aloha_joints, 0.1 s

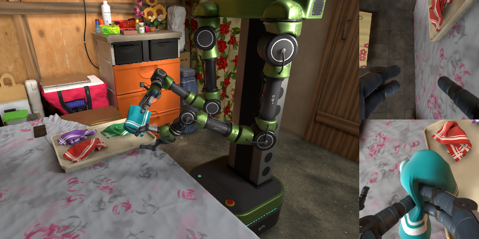R joints 38 -14 138 75 -101 77, 442 -264 708, 71 19 -68, -4 -95 -31, 3, tips 0 -12 144, 12 7 147, -12 9 145. L joints -33 -5 118 -2 -75 2, 539 -62 659, 84 -49 -21, -18 11 -98, 49, tips 0 34 146, 12 -33 147, -12 -33 146. Torso joints 309. Base. Camera 900 842 1192, -48 -77 -41, -85 53 0
[-0.568, -0.085, 2.065, -0.029, -1.317, 0.034, 0.39, 0.000, 0.034, 0.146, 0.012, -0.033, 0.147, -0.012, -0.033, 0.146, 0.655, -0.243, 2.404, 1.305, -1.757, 1.352, 0.02, 0.000, -0.012, 0.144, 0.012, 0.007, 0.147, -0.012, 0.009, 0.145, 0.309, 0.000, 0.000, 0.000]

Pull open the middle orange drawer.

[-0.569, -0.083, 2.063, -0.031, -1.318, 0.035, 0.39, 0.000, 0.034, 0.146, 0.012, -0.033, 0.146, -0.012, -0.033, 0.146, 0.657, -0.242, 2.401, 1.306, -1.757, 1.352, 0.00, 0.000, 0.014, 0.129, 0.012, -0.016, 0.135, -0.012, -0.009, 0.136, 0.309, 0.001, -0.006, -0.017]
